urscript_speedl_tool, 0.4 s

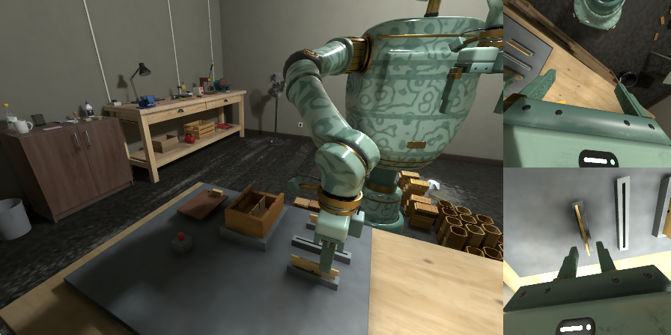R 145 339 325, 0 100 1, 46 -1 89, 34. L 500 88 517, 0 100 0, 100 0 -5, 110. Base. Camera 1274, 0 41 91, 100 1 0

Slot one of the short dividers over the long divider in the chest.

speedl(in_tool([0.000, 0.000, 0.018, 0.00, -0.01, 0.00]), a=5) # right
rq_move(176) # right
speedl(in_tool([0.000, 0.000, 0.000, 0.00, 0.00, 0.00]), a=5) # left
rq_move(0) # left
set_base([0.000, 0.000, 0.000])
